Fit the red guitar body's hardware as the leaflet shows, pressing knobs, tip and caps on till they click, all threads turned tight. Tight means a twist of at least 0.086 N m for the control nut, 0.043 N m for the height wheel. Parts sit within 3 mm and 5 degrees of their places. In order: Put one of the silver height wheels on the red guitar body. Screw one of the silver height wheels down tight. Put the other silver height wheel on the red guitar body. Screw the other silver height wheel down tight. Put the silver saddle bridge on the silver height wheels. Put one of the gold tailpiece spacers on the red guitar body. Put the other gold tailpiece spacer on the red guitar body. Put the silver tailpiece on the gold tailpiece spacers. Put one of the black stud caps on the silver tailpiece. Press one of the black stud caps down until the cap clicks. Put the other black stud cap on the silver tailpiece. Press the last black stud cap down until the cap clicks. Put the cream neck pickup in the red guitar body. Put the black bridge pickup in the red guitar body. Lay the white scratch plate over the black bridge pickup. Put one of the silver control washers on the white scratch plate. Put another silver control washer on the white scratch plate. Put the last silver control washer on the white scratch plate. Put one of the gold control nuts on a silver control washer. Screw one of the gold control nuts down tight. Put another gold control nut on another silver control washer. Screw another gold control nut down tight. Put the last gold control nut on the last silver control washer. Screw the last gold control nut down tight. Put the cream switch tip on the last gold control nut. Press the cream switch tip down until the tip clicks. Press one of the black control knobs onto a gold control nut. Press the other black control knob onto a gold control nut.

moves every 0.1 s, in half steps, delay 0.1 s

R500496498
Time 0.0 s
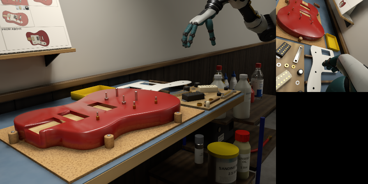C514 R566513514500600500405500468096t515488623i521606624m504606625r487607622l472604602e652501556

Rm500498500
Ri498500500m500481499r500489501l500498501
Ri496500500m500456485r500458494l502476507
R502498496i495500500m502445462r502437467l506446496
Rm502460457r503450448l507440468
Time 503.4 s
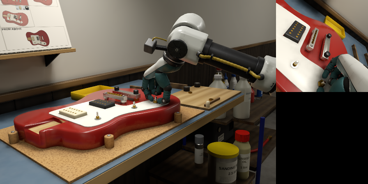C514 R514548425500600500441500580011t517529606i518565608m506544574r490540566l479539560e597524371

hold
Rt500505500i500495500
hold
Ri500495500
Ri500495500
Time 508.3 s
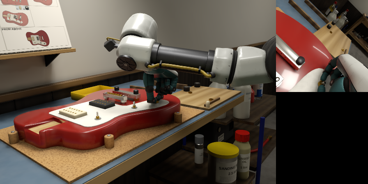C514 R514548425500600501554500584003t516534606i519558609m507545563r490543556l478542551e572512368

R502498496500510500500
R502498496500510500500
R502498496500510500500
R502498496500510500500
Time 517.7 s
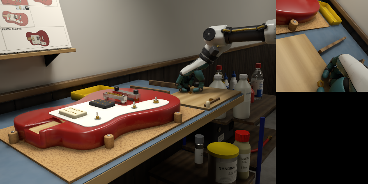C514 R551559492500600500404500529010t517529606i518565608m507544574r490541566l478540559e623495424

Rt500505500i500495500
hold
Ri500495500
Ri500495500
Ri500495500
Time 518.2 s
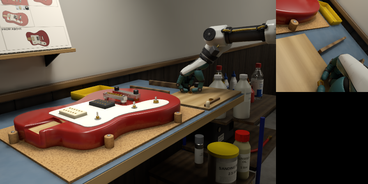C514 R551559492500600500404500529003t517534606i518560608m507544574r490541566l478540559e623495424

Rt501501500i501495500
R500496496t501500499i501498498
Rt501503498i501496497m500500498r500500498l501500498
Rt501506496i501495496m500500497r500500497
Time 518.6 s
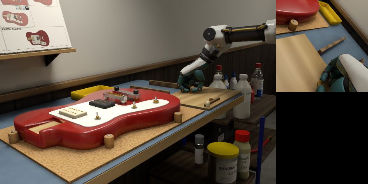C514 R551559492500600500404500529003t518533607i519558608m507544574r490541566l478540559e623495424

Rm500500497l501500497
Rt500507497i501493497m500500497r500500497
Rt500507497m500500497r500500497l500500498
Rm500500497r500500497l500500498
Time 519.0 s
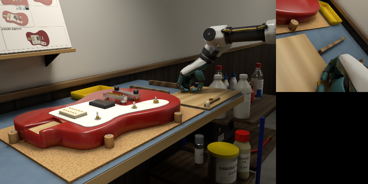C514 R551559492500600500404500529002t518534606i519558608m507544570r490540562l479540556e623495424

hold
Rm500500497r500500497l500501498
hold
R500488496m500500497r500501497l500501498
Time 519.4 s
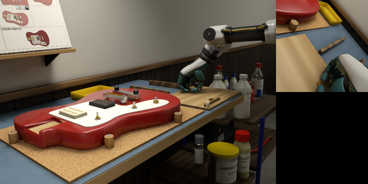C514 R551559492500600500404500529002t518534606i518558608m507544566r490540559l479541553e623495424

R500480496
R500464496m500501498l500501498
R500452496500498500500m500501498r499501499
R499446494500496500500
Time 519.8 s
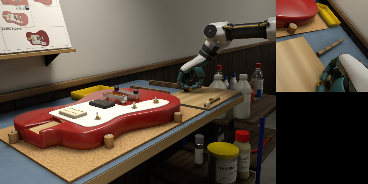C514 R551553492500600500404500528003t518534606i518558608m507545563r490541557l478542551e626492426

R497450490500494500500
R494454487500494500500r500501499
R492458483500494500500
R487462476500494500500
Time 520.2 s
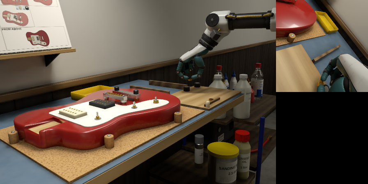C514 R550544490500600500403500524003t518534606i518558608m507545563r490542556l478542551e629488428

R485462474500494500500
R482466468500494500500
R478468463500492500500
R475472459500492500500
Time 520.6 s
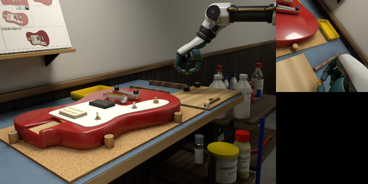C514 R546538484500600500402500520003t518534606i518558608m507545563r490543556l478542551e631486429

R469474454500492500500
R468480448500492500500
R465482443500490502500
R461486439498490502500
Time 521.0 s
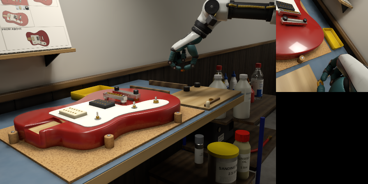C514 R540534476500600501401500514003t518534606i518558608m507545563r490543556l478542551e631487429

R457488436498490500500
R454490430500488500500
R451492423500486500500
R448496417500486500500
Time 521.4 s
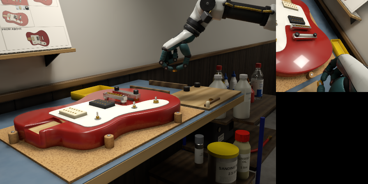C514 R531532463500600500400500506003t518534606i518558608m507545563r490543556l478542551e626494425

R442498410500486500500
R439498406500484500500
R437498404500484500500
R437500404500484500500
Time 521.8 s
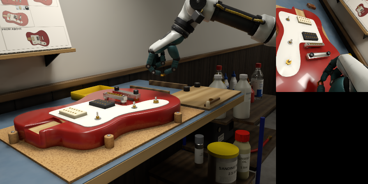C514 R517533443500600500400500494003t518534606i518558608m507545563r490543556l478542551e610507412

R439502404500484498500
R444504413500484498500
R449506419500486500500
R456508430500488500500
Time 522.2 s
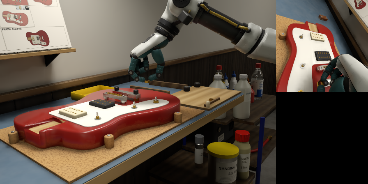C514 R505534425500600500401500483003t518534606i518558608m507545563r490543556l478542551e594514397

R465510443502490500500
R475514459502492500500
R484516470500494502500
R492516483
